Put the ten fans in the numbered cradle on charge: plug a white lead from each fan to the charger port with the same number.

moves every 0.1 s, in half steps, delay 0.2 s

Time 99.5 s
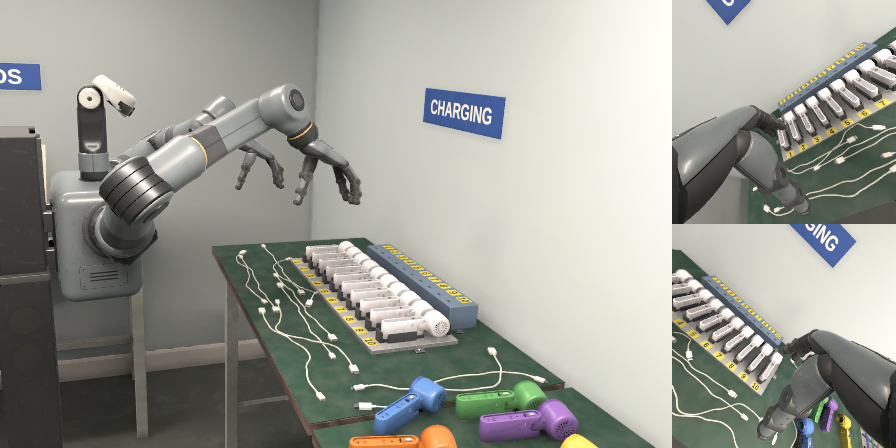C515 R496569575500600500590500543096t517487622i529606624m506607625r482607621e421553497 L451583674501600499410500457096t517513622i529394623m506393625r482393621e367569724

hold
Rm500498500
Rm500481499r501490501
Rm500456486r504458495
Ri500499500m500444464r505437468
Rm500457457r504447448
Rm500480468r501475453
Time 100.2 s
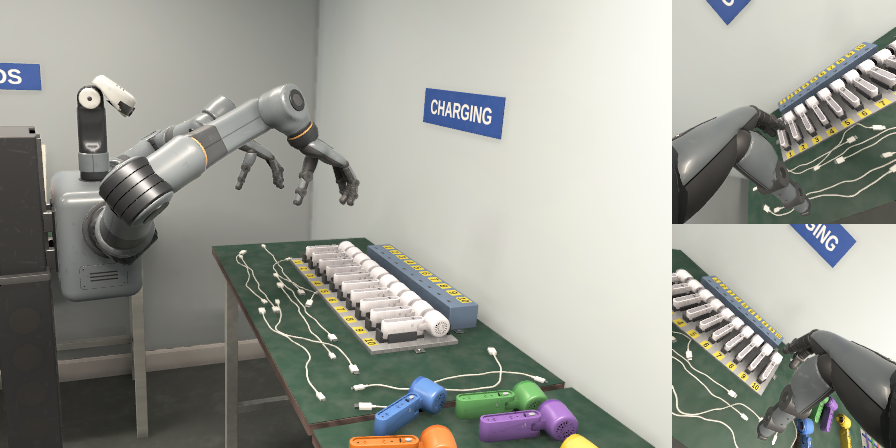C515 R496569575500600500590500543081t517487622i529606624m506564611r486565615e421553497 L451583674501600499410500457096t517513622i529394623m506393625r482393621e367569724

hold
Rm500498493r500500492
Rm500500495r500500497
Lm500502500
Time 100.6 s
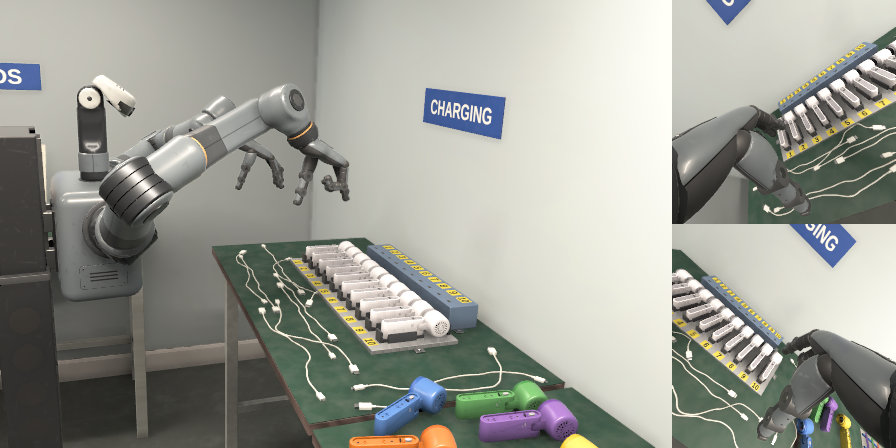C515 R496569575500600500590500543071t517487622i529605624m506544579r487540569e421553497 L451583674501600499410500457096t517513622i529394623m506393625r482393621e367569724

Lm500519499r501511501
Lm500544486r504542495
Li500501500m500556464r505563468
Lm500543457r504553450
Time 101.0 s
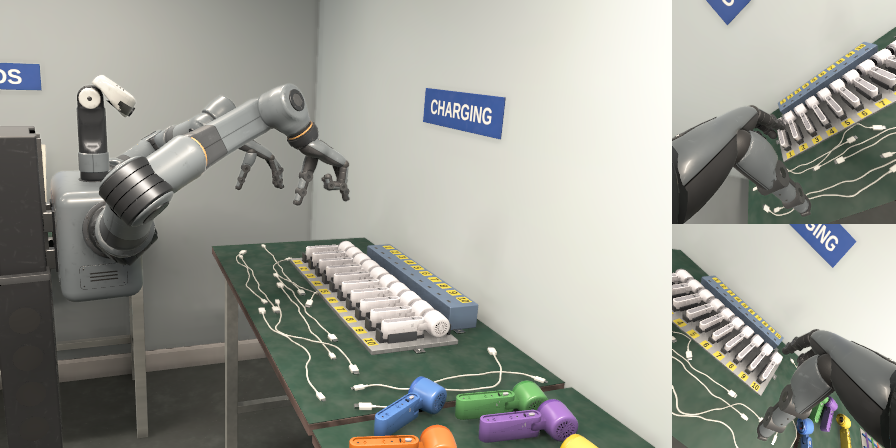C515 R496569575500600500590500543071t517487622i529605624m506544575r487540567e421553497 L451583674501600499410500457092t517513622i529394623m506414623r483408622e367569724

Lm500520468r501526456
hold
Lm500502493r500501493
Lm500500495r500500495
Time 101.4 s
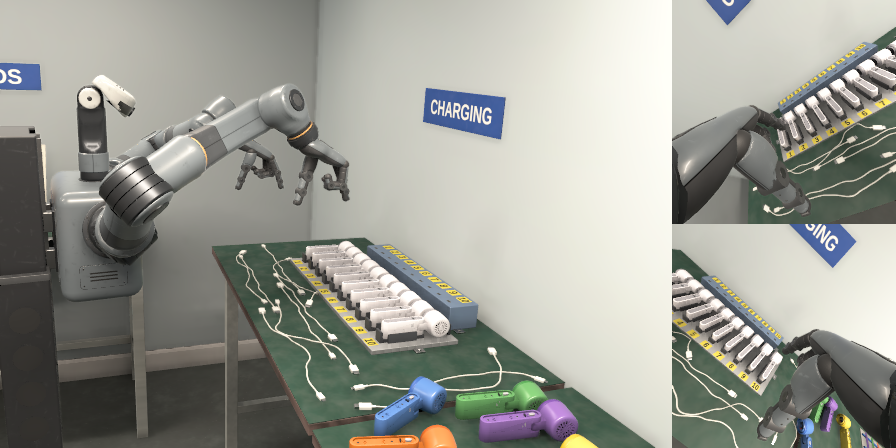C515 R496569575500600500590500544071t517487622i529605624m506544575r487540567e421553497 L451583674501600499410500457071t517513622i529395624m506456580r487460572e367569724

R500496500 L500496500r500499496
R500488500e500490500 L500488500r500499497e500490500
R500478500e496474500 L500478500e500478500
R498468500e498464500 L498468500e498466500
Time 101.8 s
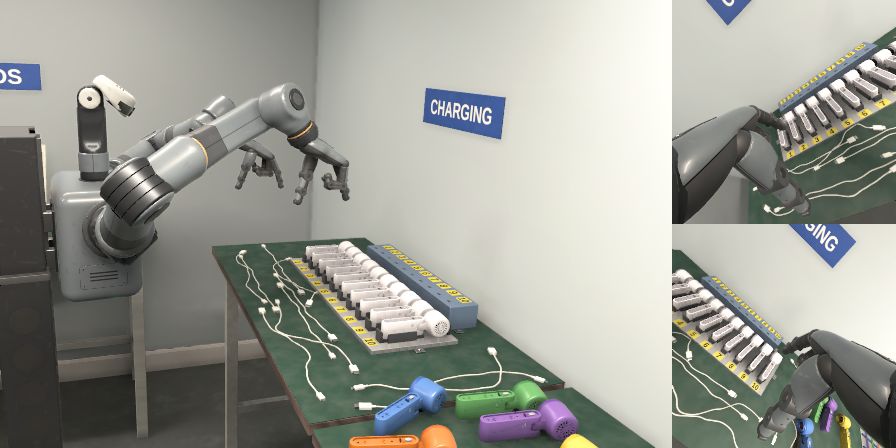C515 R496568575500600500590500544071t517487622i529605624m506544575r487540567e422552497 L451582674500600499410500457071t517513622i529395624m506456575r487460567e367568724

R498460500e504464500 L498460500e500460500
R500450500e512468499 L500450500e502456500
R502448500e516470501 L500448500e504454498
R502454500e508464501 L500454500e502456500
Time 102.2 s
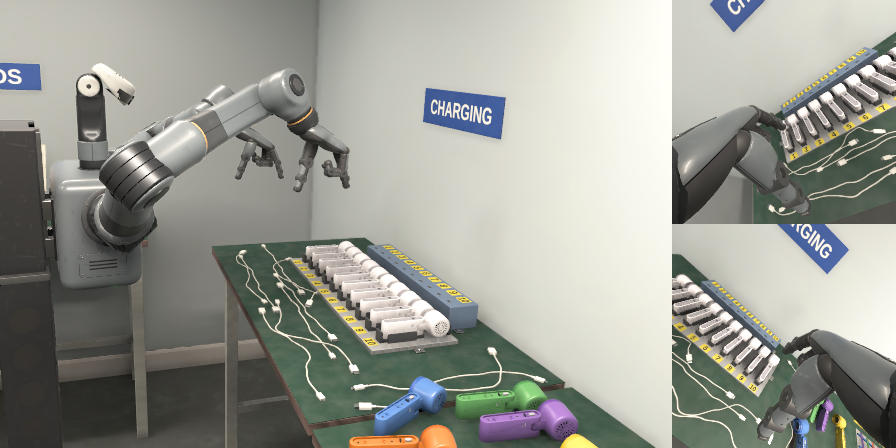C515 R496559575501600500590500544071t517487622i529605624m506544575r487540567e423545497 L451573674501600499410500457071t517513622i529395624m506456575r487460567e367560724

R500458500e502460500 L500458500e500458500
R498458500e500458500 L500460500e500458500
R498458502e500460500 L500458500e500458500
R500460500e500460500 L500460500e500460500
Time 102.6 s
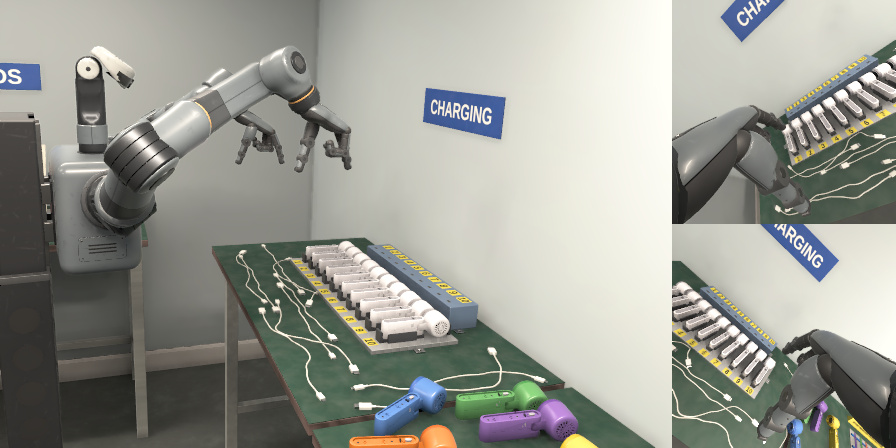C515 R496550574500600500590500544071t517487622i529605624m506544575r487540567e424539497 L451565674500600499410500457071t517513622i529395624m506456575r487460567e367553724

R500462500e496456500 L500462500e500462500
R500460500e500460500 L500462498e500462500
R500460500e500462500 L498462500e500462500
R500464500e498460500 L498462500e498462500
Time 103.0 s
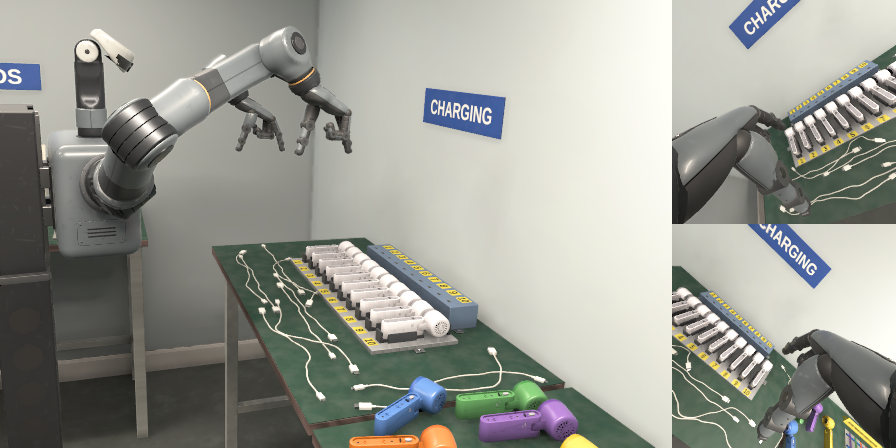C515 R496540575500600500590500544071t517487622i529605624m506544575r487540567e424528497 L451555674501600499410500457071t517513622i529395624m506456575r487460567e367542723

R500464500e500462500 L500462500e500462500
R500460500e502464500 L500460500e500460500
R500462500e498460500 L500464500e500462500
R500462500e500460500 L500464500e500464500
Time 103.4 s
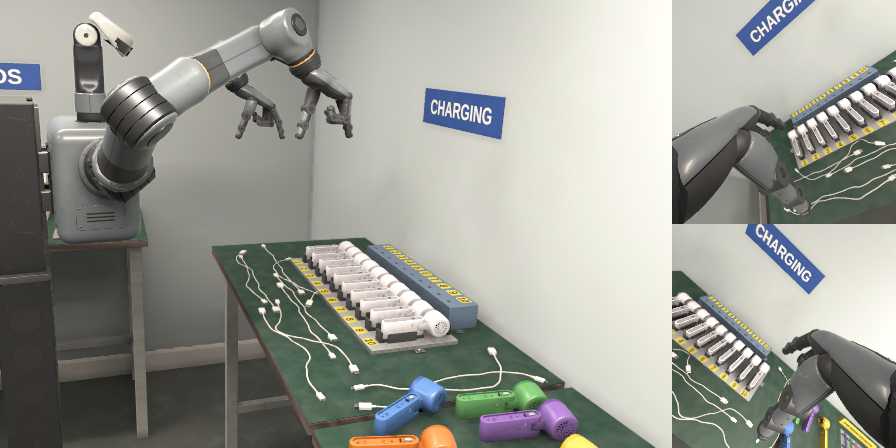C515 R496532575500600500590500544071t517487622i529605624m506544575r487540567e424520497 L451547674501600499410500457071t517513622i529395624m506456575r487460567e367534723

R498462500e498458500 L500462500e500462500
R500460500e502460500 L500458500e500458500
R500460500e500458500 L500460500e500458500
R500464500e490450501 L500464500e498460500
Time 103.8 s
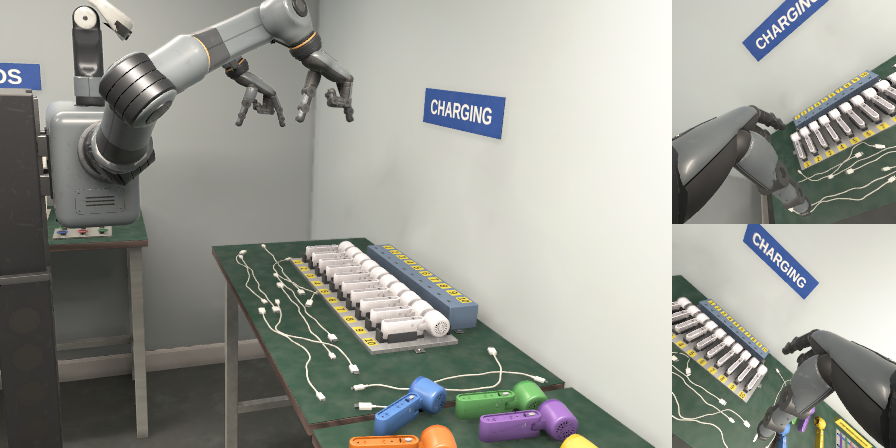C515 R496524574500600500590500543071t517487622i529605624m506544575r487540567e424511497 L451538674500600499410500457071t517513622i529395624m506456575r487460567e367525724

R500474500e484448501 L500474500e496466502
R498486500e490470501 L498486500
Re498492500
hold
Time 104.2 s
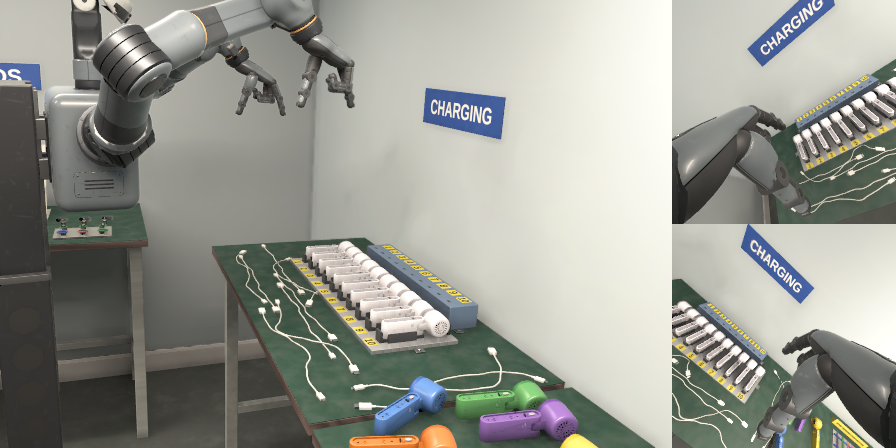C515 R496518575500600500590500544071t517487622i529605624m506544575r487540567e421502497 L451533674501600499410500457071t517513622i529395624m506456575r487460567e367518724

R502498500
hold
hold
B503500498
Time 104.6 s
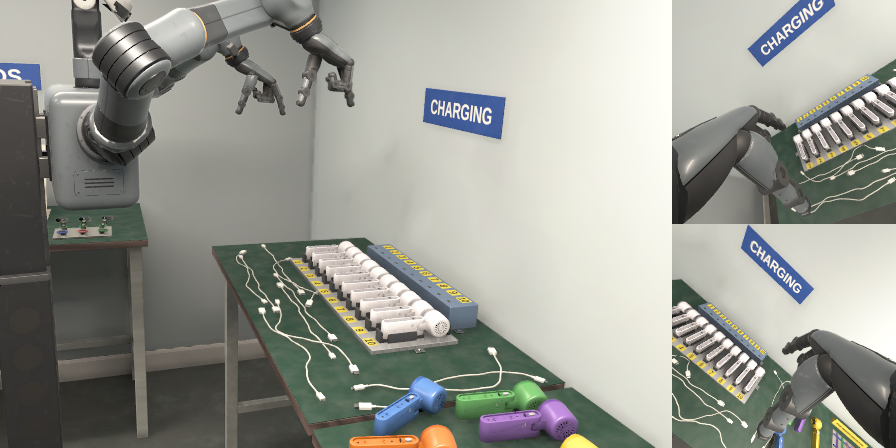C515 R496518575500600500590500544071t517487622i529605624m506544575r487540567e422502497 L451533674500600499410500457071t517513622i529395624m506456575r487460567e367518724

B511500491
B525500481
B538499470
R516506503 L516506503 B549498462
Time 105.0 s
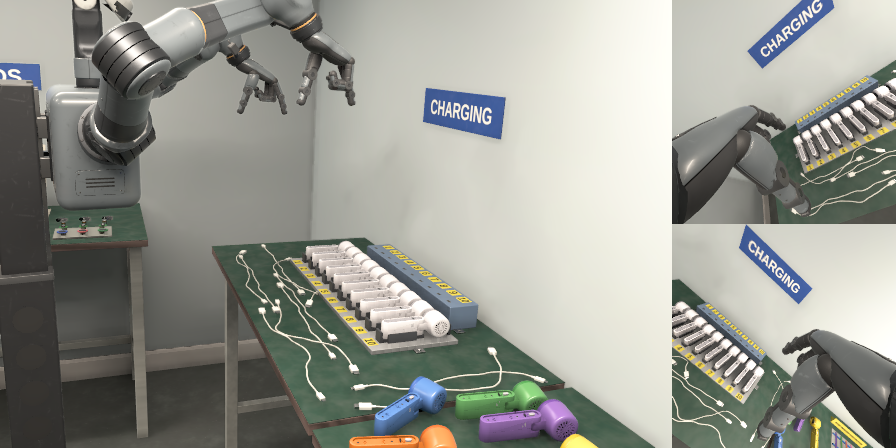C515 R497517574501600500591499542071t517487622i529605624m506544575r487540567e423502497 L453532674501600499409501458071t517513622i529395624m506456575r487460567e369518724

B556498457
R506502497 B561498456
L500498498 B561497455
B558497456
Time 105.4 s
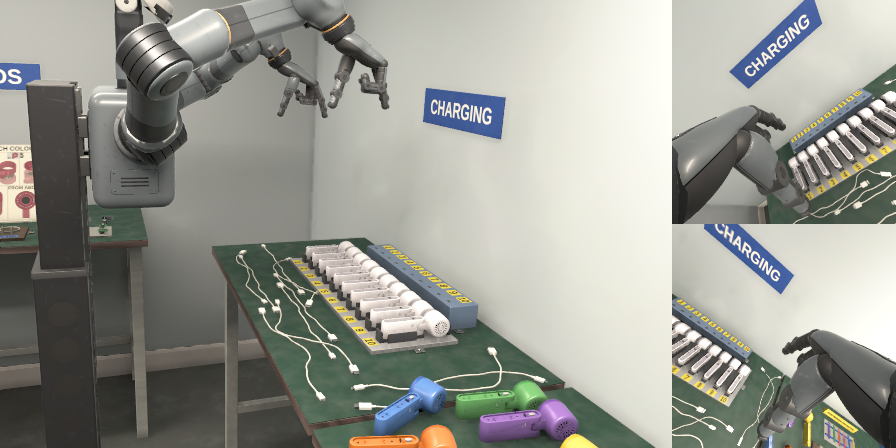C515 R518518565500600500595500530071t517487622i529605624m506544575r487540567e433502499 L488533670500600499405500470071t517513622i529395624m506456575r487460567e412518731

B552498462
B543499472
B531499479
B518500486
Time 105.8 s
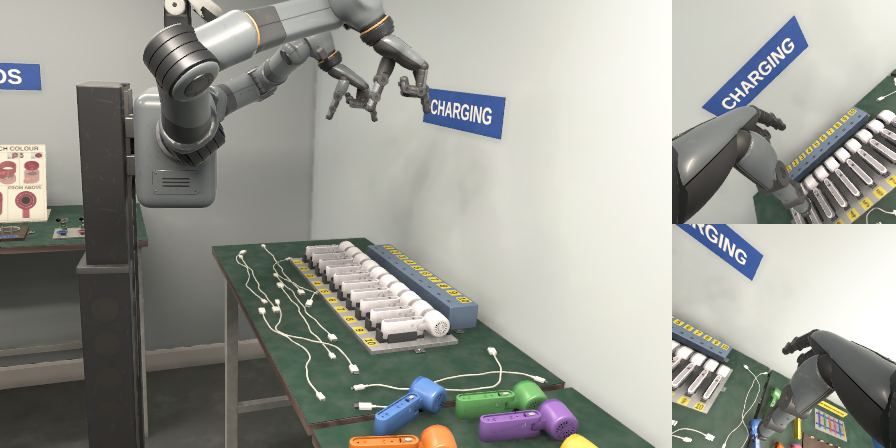C515 R533518555500600500598500519071t517487622i529605624m506544575r487540567e439502499 L515533662500600499402500481071t517513622i529395624m506456575r487460567e442518732

R488496501 L488494501
L486494501
R490496501
hold
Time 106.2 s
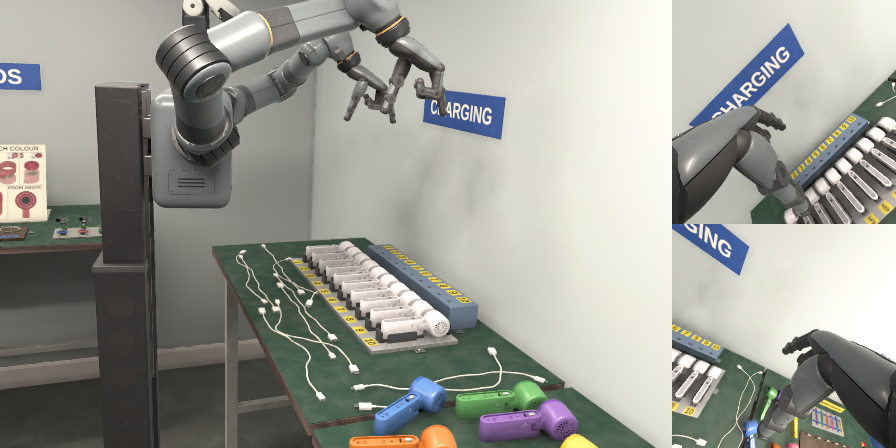C515 R538518552500600500599500516071t517487622i529605624m506544575r487540567e443502499 L523533660500600499401500484071t517513622i529395624m506456575r487460567e456518732

R508502501
hold
hold
hold
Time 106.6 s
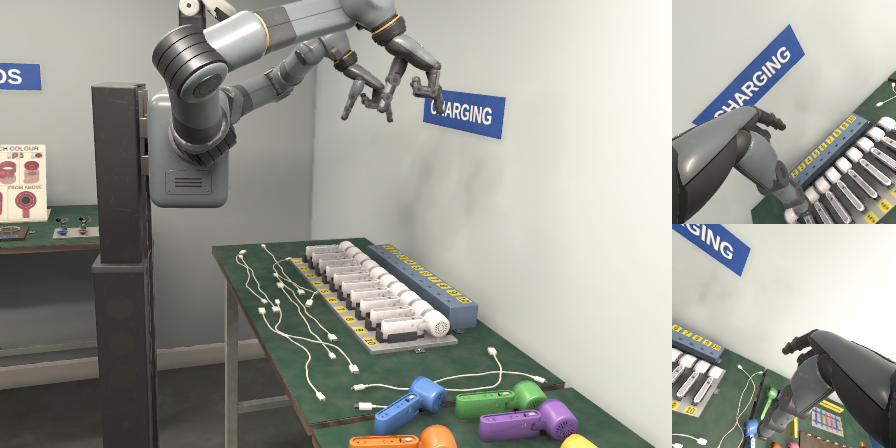C515 R538518552500600500599500516071t517487622i529605624m506544575r487540567e444502499 L522533660500600499401500484071t517513622i529395624m506456575r487460567e455518732

hold
hold
R504502500
R510504495502502500500
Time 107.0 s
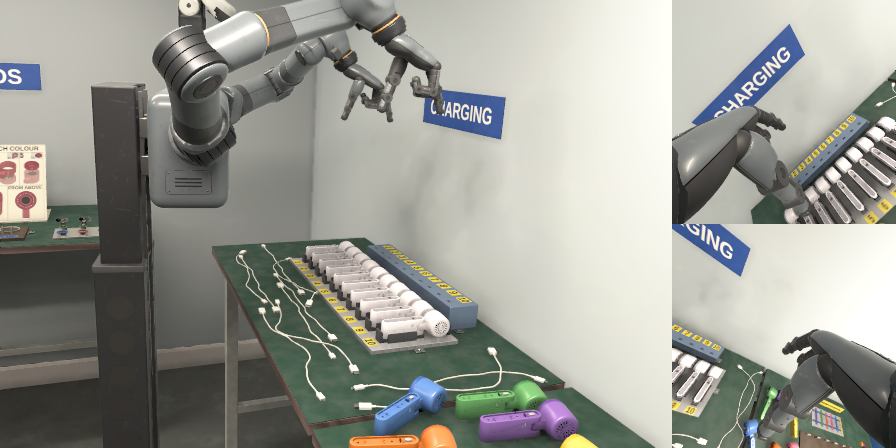C515 R537518552500600500599500516071t517487622i529605624m506544575r487540567e444502499 L521532660500600499401500484071t517513622i529395624m506456575r487460567e455518732

R521508486504508500500e514514495
R534514477506512499500e527526490
R549526466510518499500e537538487
R565538458512524501500e543544488
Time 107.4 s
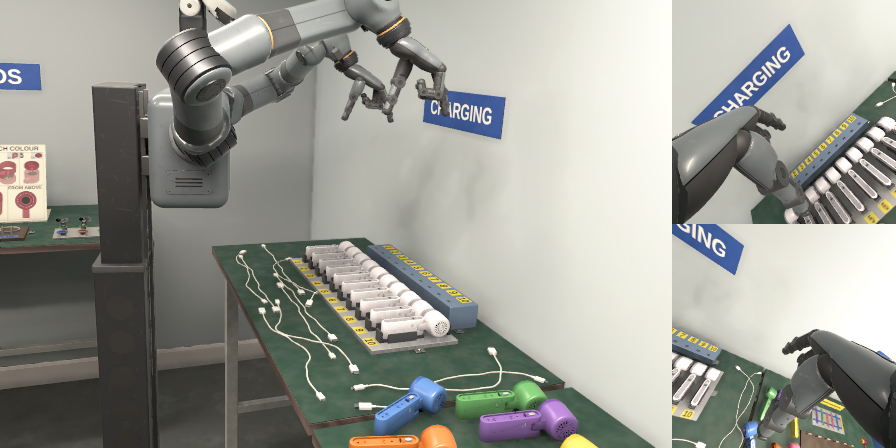C515 R541519549501600502599499511071t517487622i529605624m506544575r487540567e447505498 L522532660500600499401500484071t517513622i529395624m506456575r487460567e455518732

R574554453512528501500e555556491
R582574449510532503500e558566493
R586594448510536503500e560580497
R585610456508540505500e563586505
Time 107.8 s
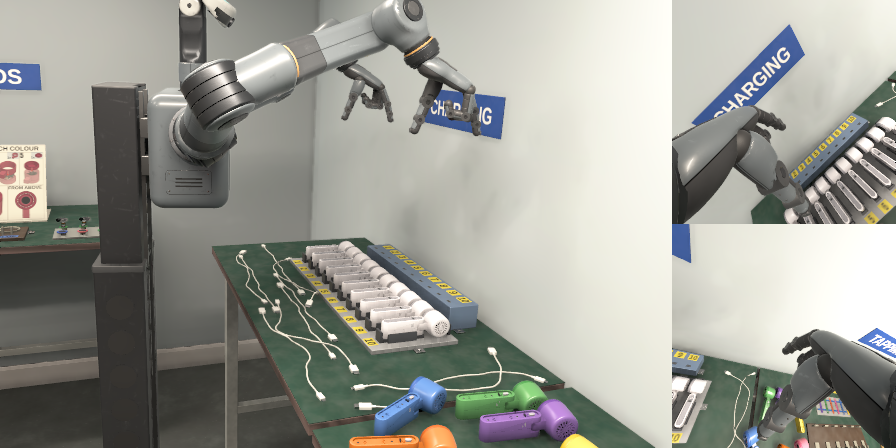C515 R557531539500599511600501491071t517487622i529605624m506544575r487540567e458518495 L522533660500600499401500484071t517513622i529395624m506456575r487460567e455518732

R581634463507542507500e561592513
R576646475503540506500e558594523
R565658488497538506500e555600531
R552662503495536506500e550600540
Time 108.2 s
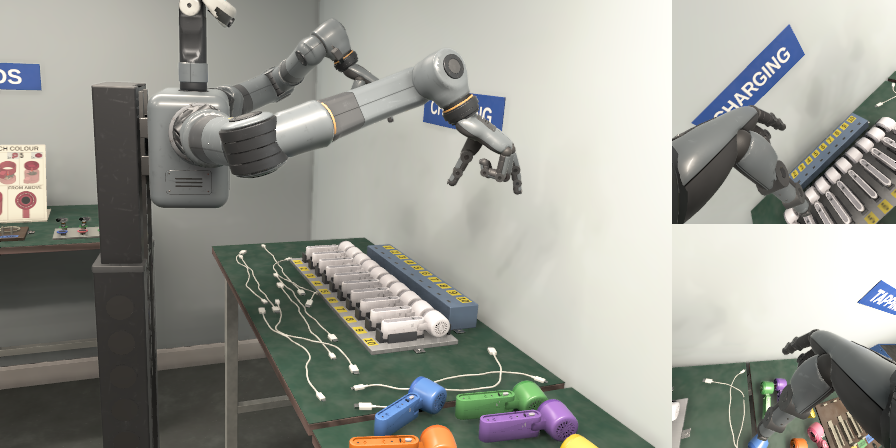C515 R572554532499599517594507466071t517487622i529605624m506544575r487540567e468532497 L522533660500600499401500484071t517513622i529395624m506456575r487460567e455518732

R538660517492532505500e542598547
R525650530488528503500e535590551
R514636541486524501500e527582554
R506620548486520499500e521572554
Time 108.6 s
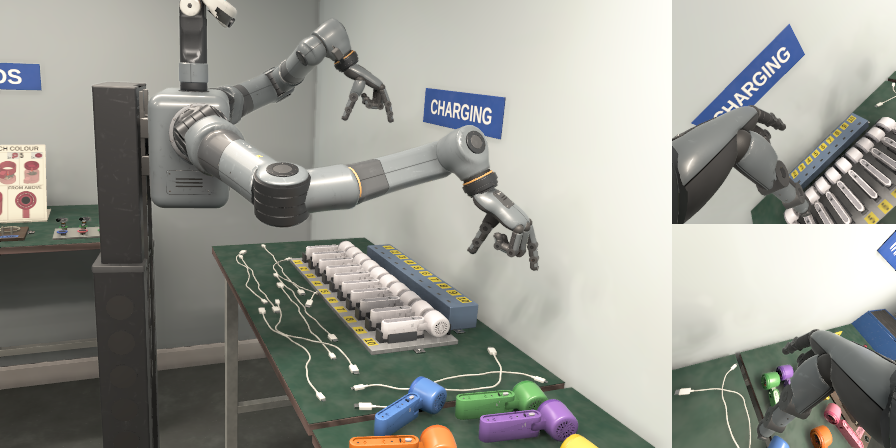C515 R583592534498599512580509441071t517487622i529605624m506544575r487540567e481558508 L522533660500600499401500484071t517513622i529395624m506456575r487460567e455518732

R500602550488514499500e514562551
R496582549490510499500e510552545
R496562541492508497500e505540536
R495544531494504497500e502528526
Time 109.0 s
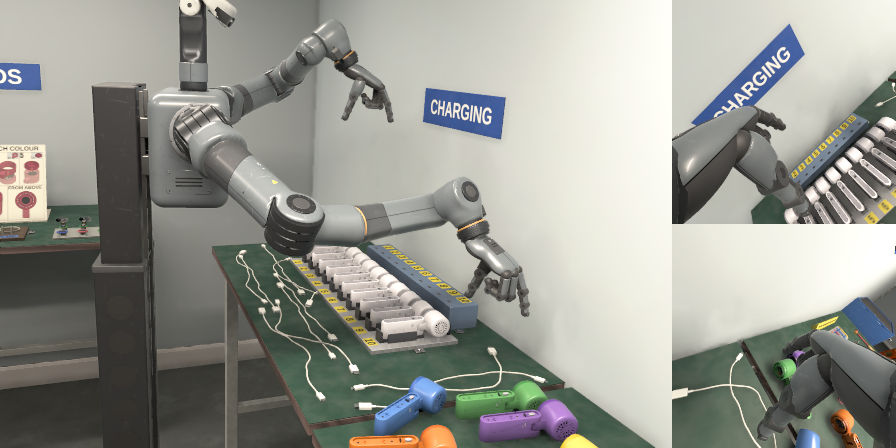C515 R584613543498600504573504432071t517487622i529605624m506544575r487540567e484569516 L522533660500600499401500484071t517513622i529395624m506456575r487460567e455518732

R496524518496502498500
R499508508
hold
R500500500
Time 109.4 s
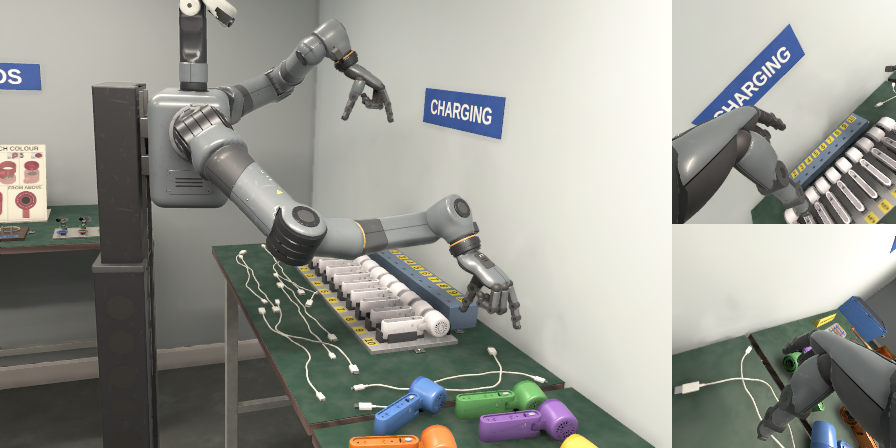C515 R583621548500600500571500430071t517487622i529605624m506544575r487540567e484575522 L522533660500600499401500484071t517513622i529395624m506456575r487460567e455518732

hold
Rt500502500i499496501 L500500498t500498500i500504501
R500500500t500507502i499488502 L500502482496496500500t500493502i499512502
R500504500t500512502i499484499 L501508460492492499500t500488502i499516499
R500508500t500514501i499486496 L500522436490488497500t500486501i499514496
R500512498i499489490 L501540420486486497500i499511490
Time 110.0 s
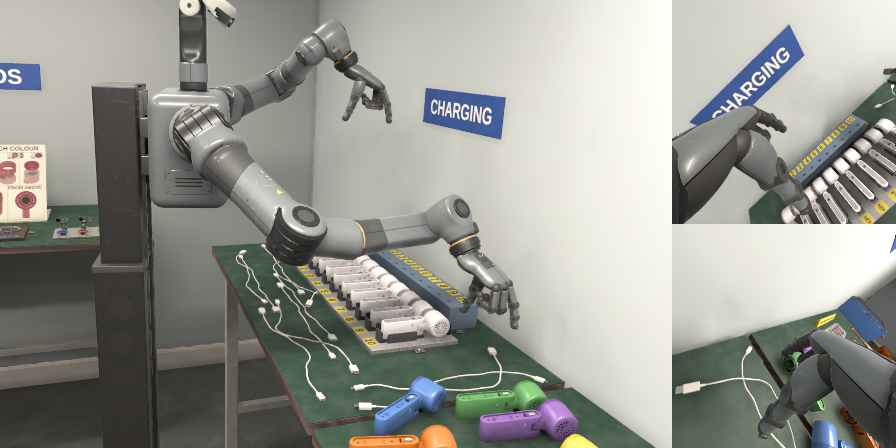C515 R583622548500600500571500430060t517493623i528594625m506544575r487540567e485575523 L522533656501600496402500481060t517507623i528406625m506456575r487460567e458519730

R500516498t500505499i499489486 L503556415484486497500t500494500i499511486
R500518500t500503496i499489489 L501566420486486495500i499511489
R498522502t500507490i499490493 L500574426488488495500t500499496i499510494
R498526500t500511484i499491498 L500576432488488495500t500495492i499509498
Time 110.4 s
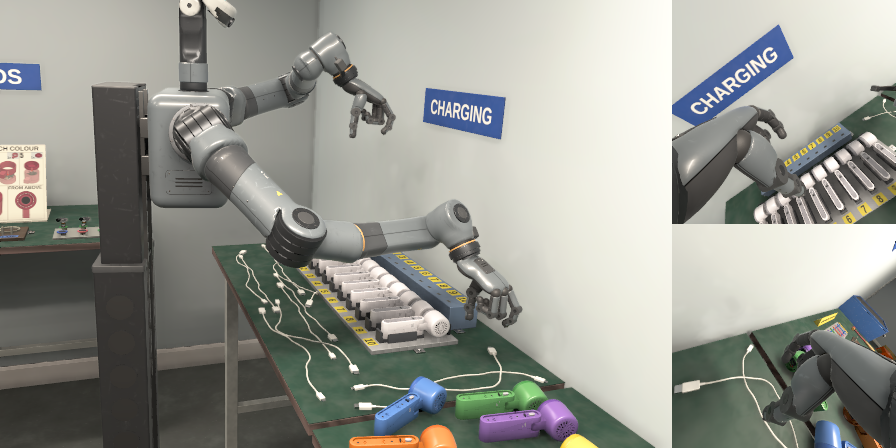C515 R583625548500600500571500430041t517503623i527577611m506544575r487540567e484576523 L522545638504599486404500471041t517496624i527423611m506456575r487460567e470523722

R500528500t500510487i499495500 L498582436488488497500t500489484e535534467
R500528500t500510492i500497500 L499584438488490497500t500489486
R500528500t500510498 L501584440490490495500t500490491
R500526500t500502499i500496499m500500499r500500499 L501588444490490495500t500490497
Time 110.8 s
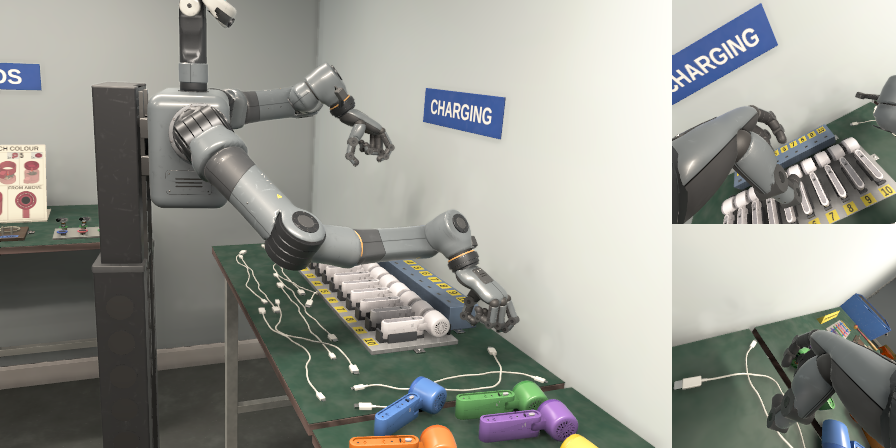C515 R583630548500600500571500430025t517515609i526570609m506544575r487540567e484578524 L522560625507597479407499463028t517488613i526431609m506456575r487460567e476529716

R500524500i500499500m500499500r500499500 L499590446490490495500t500498499i500503499r500500499
R500522500t500502500m500499500r500500501 L499590448490490495500i500501500r500500499e522546454
R500520500m500500501r500500501 L499590448492490495500t500498500i500499500r500499500
R500518500498500498500t500504500 L498592450492492497500r500500501
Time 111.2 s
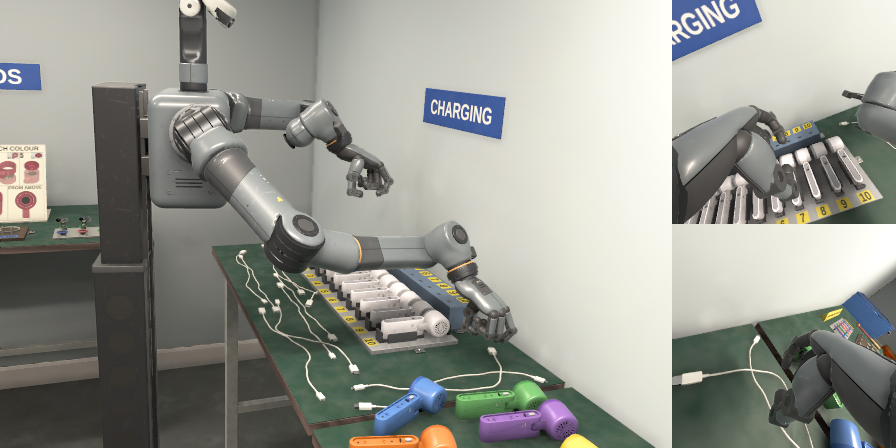C515 R583636548500600500571500430020t517519608i526567609m506544575r487540566e483580526 L522579612512595472410499457019t517479608i526433608m506456575r487460567e483539707

R500516500t500503499i500497499m500500499r500500499 L498594450492492497500t500496500i500499500
R498512500t500501500i500501500m500500499 L500594452492492495500t500498499i500504499m500500499r500500499e506552455
R498510500i500501500 L500590454492492495500t500499500i500501500m500501500r500500499e504546453
R500508500m500500501 L498584458492492497500t500499500i500499500m500501500e500544456
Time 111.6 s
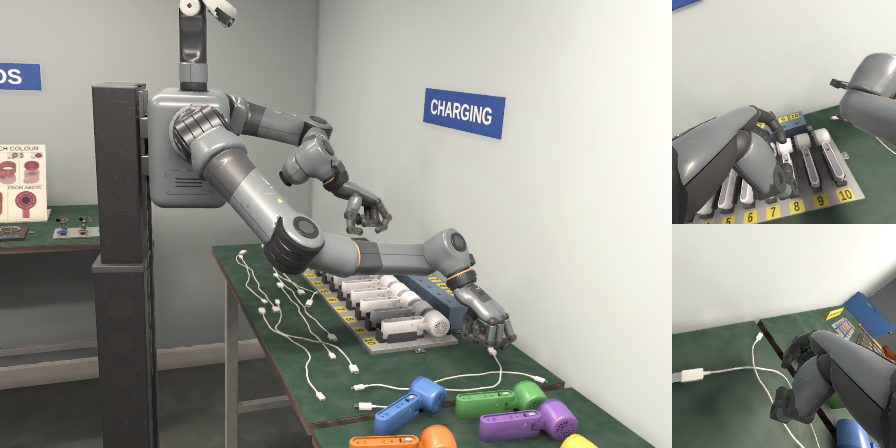C515 R583640548501600499571499430014t517524607i526567608m506544574r487540567e483581527 L523601600518593467413499450016t517477608i526432609m506456575r487460567e486553694

R500506500 L499566468494494497500m500500501r500500501
L500546478496496496500
L499522490
R500500502 L500506498
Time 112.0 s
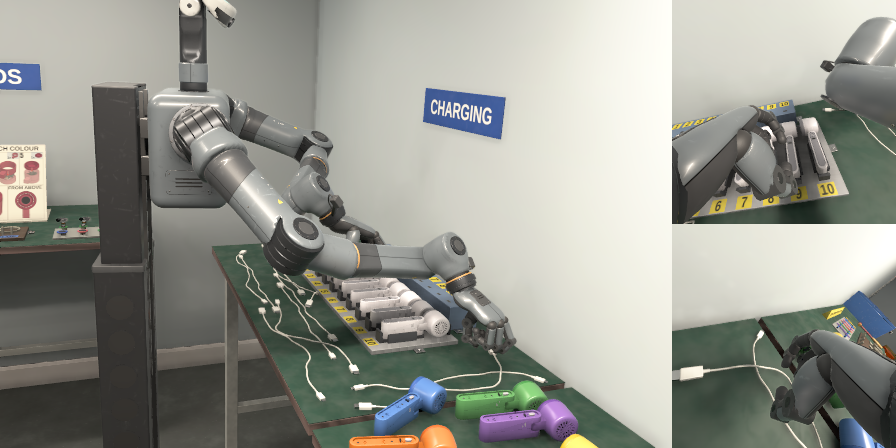C515 R583641548501600499571499430016t517524608i526568609m506543575r487540566e483581527 L523616592521591464416499446015t518476608i526431609m506456575r487460567e486561686

hold
R500500500
Rt500502500i500499500
R502514498
R504530498502498502500t501506498i500495498m500500498r500500499
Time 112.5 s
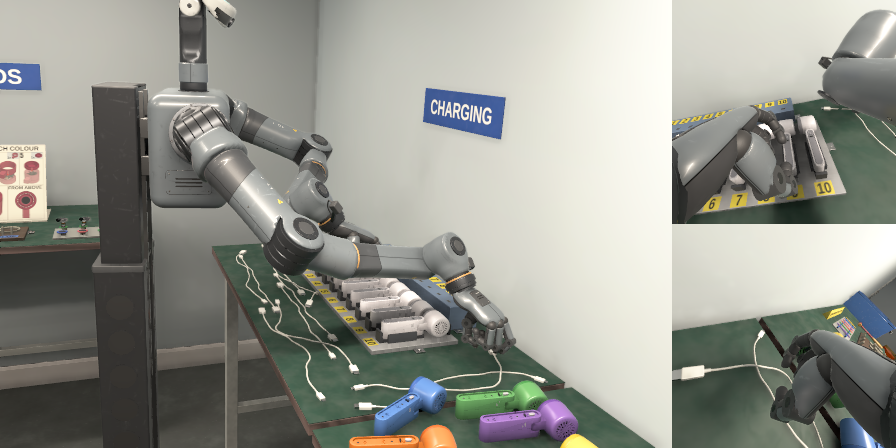C515 R583641548501600499571499430016t517524608i526568609m506544575r487540566e483581528 L523617592522591464416499446015t518476608i526431609m506456575r487459567e486562685

R504542500t500503500i500497500m500500499r500500501
R504544500502498500500t500503499i500496499r500501500
R502538500t499497500i500500501m500500501r500500501
R500530498t500498500i500499500
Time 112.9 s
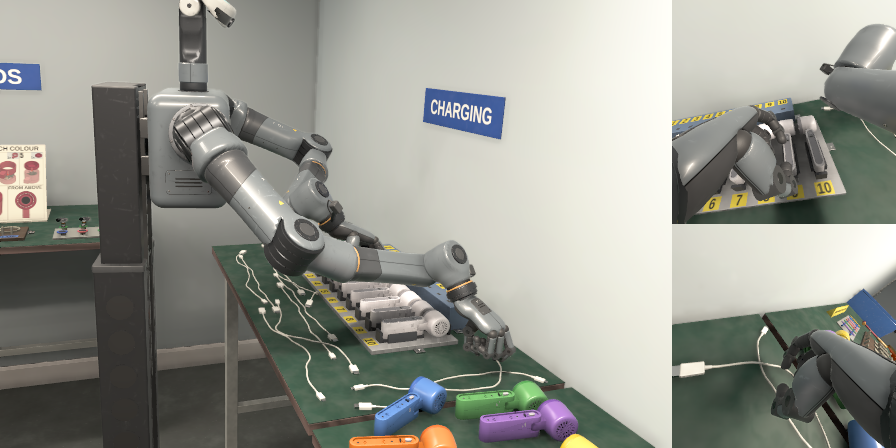C515 R584648548500600500572500431009t518528607i526565608m506544574r487540566e484583531 L523617592522591464416499446015t518476608i526431609m506456575r487459567e486562685

R500522500t501504499i500495499m500500498r500500498 L498500500
R500514500t500502501i500500501m500501500r500500501
R500506500500500500500t500503499i500497499m500500499r500500499
Rt499499501i500503501m500500501r500500501
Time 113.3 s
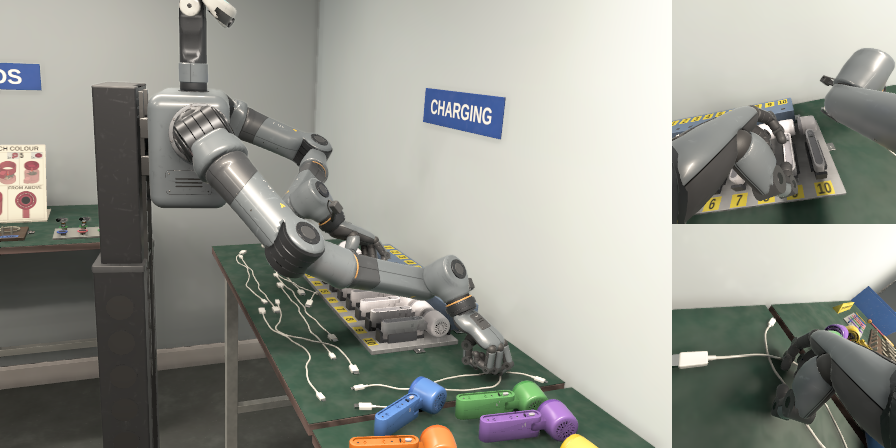C515 R584654548500600500572500431007t518529607i525562608m506544574r487540566e484585533 L523617592522591464416499446015t518476608i526431609m506456575r487459567e486562685

Rm500500501
Ri500502501
L500500500
R500500500
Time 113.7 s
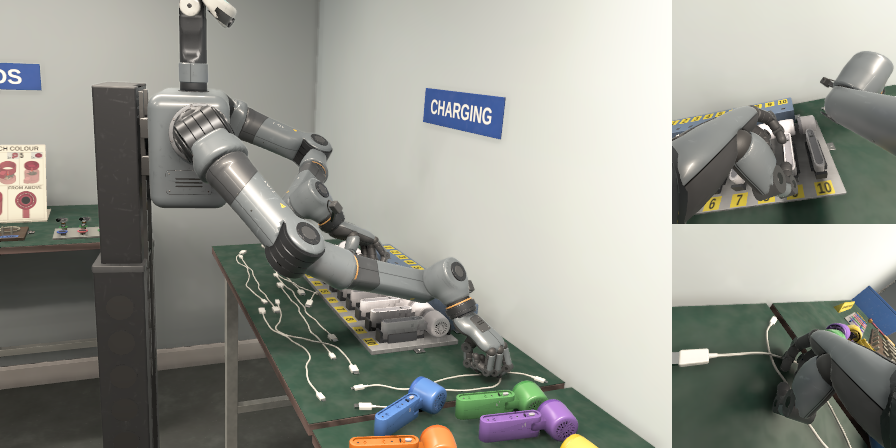C515 R584655548500600500572500431008t517529608i525563608m506544574r487540566e484585533 L523617592522591464416499446015t518476608i526431609m506456575r487459567e486562685

R500504500
R500506500
hold
hold
Rt501502500i500499500
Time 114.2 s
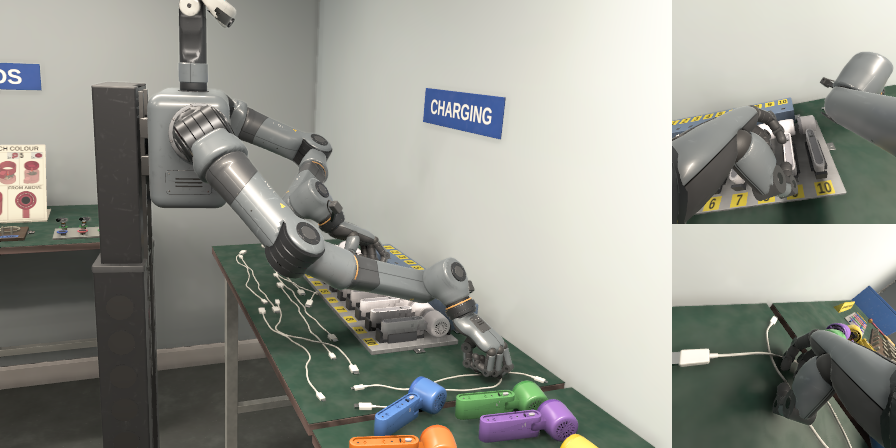C515 R584655548500600500572500431009t517529608i525564609m506544575r487540567e484585533 L522617592522591464416499446015t518476608i526431609m506456575r487459567e486562685

Rt500505500i499495500
hold
R498504500
Rt500502500i499495500
hold
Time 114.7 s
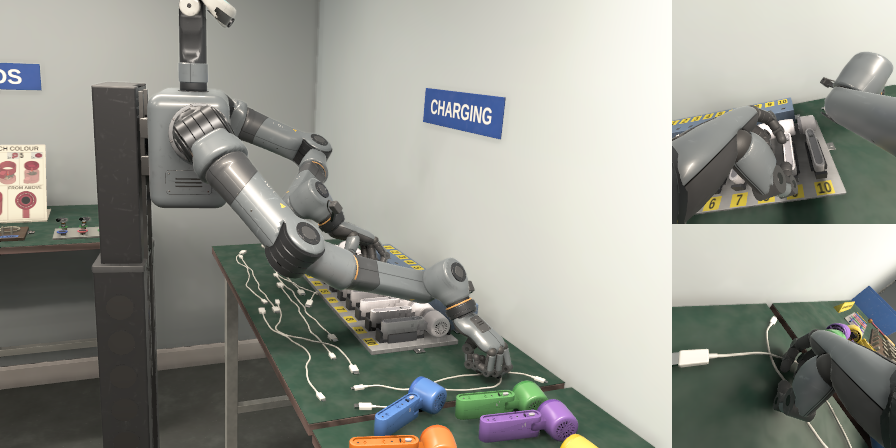C515 R584655548500600500572500431002t517533607i525559609m506544575r487540567e484585533 L523617592522591464416499446015t518476608i526431609m506456575r487459567e486562685

Rt500502500i499495500
Rt500503500i500495500
Ri500495500
Rt500503500i500495500
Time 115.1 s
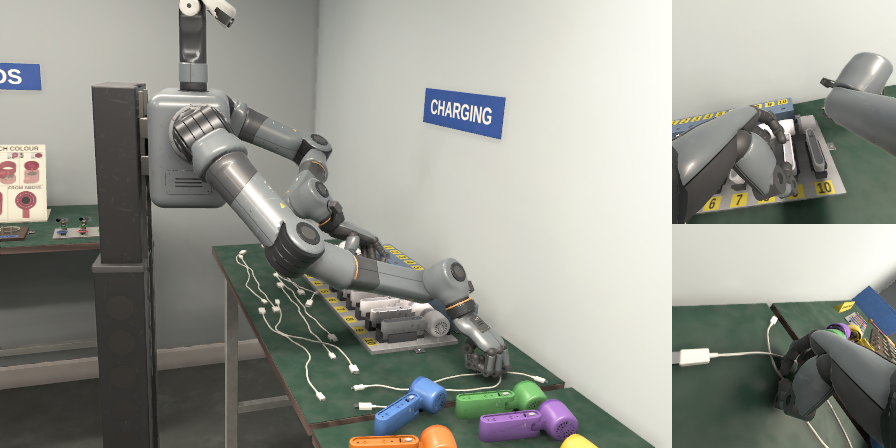C515 R584655548500600500572500431000t517535607i525554609m506544575r487540567e484585533 L523617592522591464416499446015t518476608i526431609m506456575r487459567e486562685

Rt500504500i499495499
hold
Rt501504500i500496499
Rt501501499i500498499
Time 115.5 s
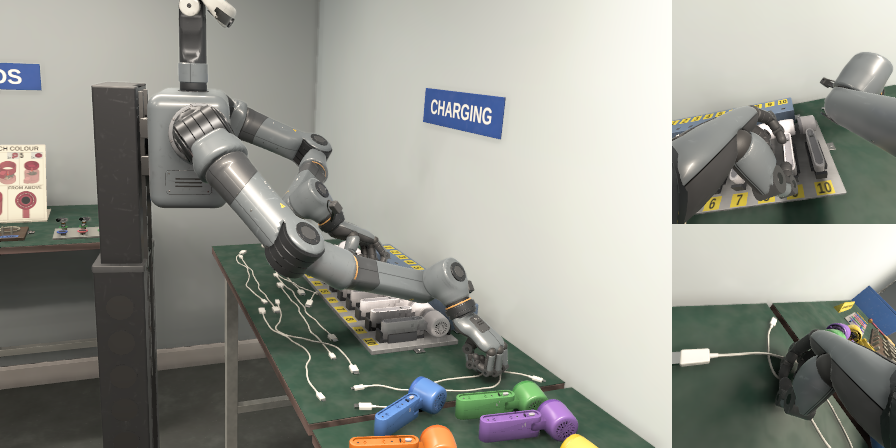C515 R584655548500600500572500431000t517537608i524550609m506544575r487540567e484585533 L523617592522591464416499446015t518476608i526431609m506456575r487459567e486562685

Rt501508496i499492495m500500498r500500498
Rt502514492i499487490m500500497r500500497
Rt503517491i499485489
Rm500500497r500500497
Rm500500497r500500497
Rm500500497
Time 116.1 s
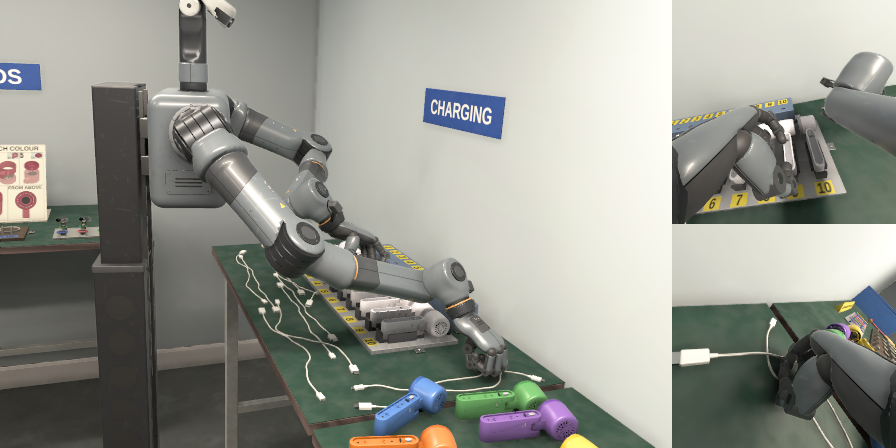C515 R584655548500600500572500431000t517538608i524550609m506544572r487540564e484585533 L523617592522591464416499446015t518476608i526431609m506456575r487459567e486562685

Rm500500497r500500497
Rm500500497
Rm500500497r500501497
Rm500500497
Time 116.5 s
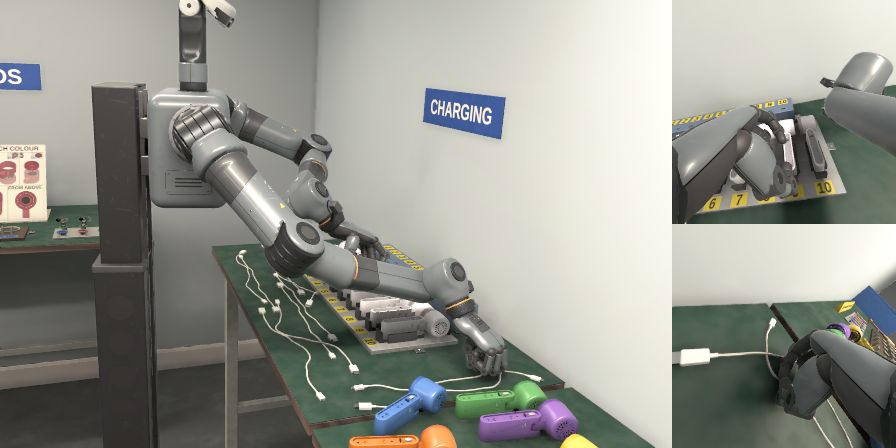C515 R584655548500600500572500431000t517538608i524550609m506544568r487540560e484585533 L523617592522591464416499446015t518476608i526431609m506456575r487459567e486562685

Rm500500497r500501498
Rr500501498
R492490497500496500500m500501498e494492480
R479468492500492500500r500501499e484486455
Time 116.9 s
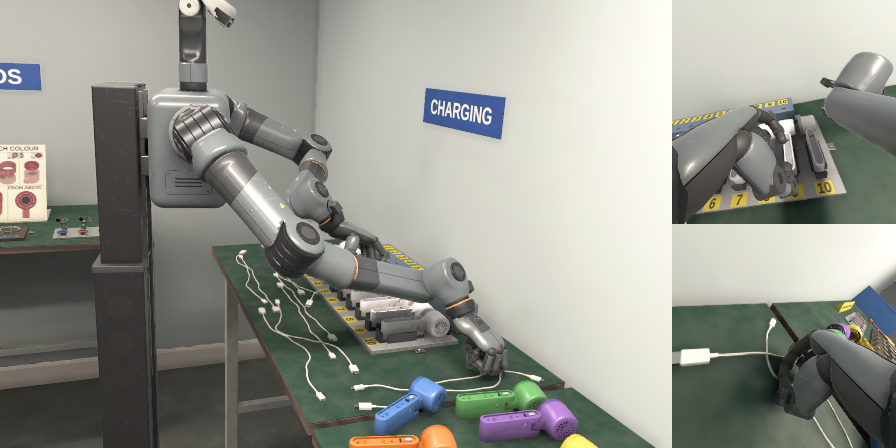C515 R584655548500600500572500431000t517538608i524550609m506544565r487541558e484585533 L523617592522591464416499446015t518476608i526431609m506456575r487459567e486562685

R465440485500488500500i499485488
R450422482500484500500
R456408484502482500500
R471402490502482502500
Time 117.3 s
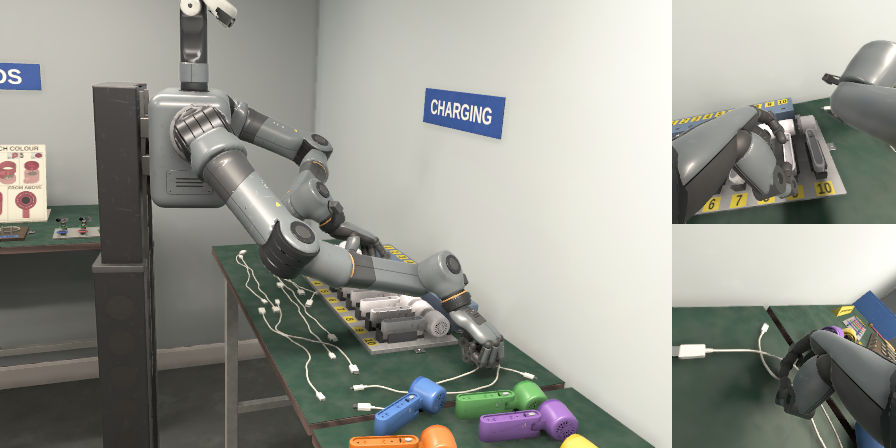C515 R579646546500600500577500436000t517538608i524550609m506545563r486543556e477581520 L523617592522591464416498446015t518476608i526431609m506456575r487459567e486562685

R490396495502482502500
R502396500500484500500e501452466
R506394501500484500500
R506392501502482502500
